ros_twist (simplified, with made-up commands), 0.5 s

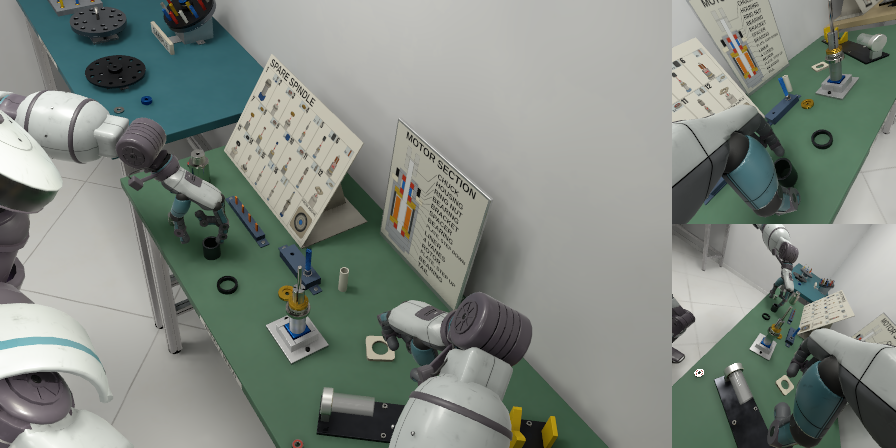R 640 -287 218, 0 1 -100, 4 100 1, 27, tips 24 25 133, 25 91 135, 9 54 93. L 518 283 67, -9 -15 -98, -87 49 1, 35, tips 21 -19 153, 21 -96 155, 9 -54 93. Base. Camera 162 -707 1143, 42 57 -70, 84 -54 7

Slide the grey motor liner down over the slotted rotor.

right_twist: {linear: {x: 0.000, y: 0.000, z: 0.000}, angular: {x: 0.00, y: 0.00, z: 0.00}}
right_gripper: {position: 0.028}
right_thumb: {thumb_x: 0.000, thumb_y: 0.000, thumb_z: 0.000}
right_index: {index_x: 0.000, index_y: 0.000, index_z: 0.000}
right_middle: {middle_x: 0.000, middle_y: 0.000, middle_z: 0.000}
left_twist: {linear: {x: 0.032, y: -0.001, z: -0.022}, angular: {x: 0.00, y: -0.01, z: 0.00}}
left_gripper: {position: 0.036}
left_thumb: {thumb_x: 0.000, thumb_y: 0.000, thumb_z: 0.000}
left_index: {index_x: 0.000, index_y: 0.000, index_z: 0.000}
left_middle: {middle_x: 0.000, middle_y: 0.000, middle_z: 0.000}
cmd_vel: {linear: {x: 0.000, y: 0.000}, angular: {z: 0.000}}
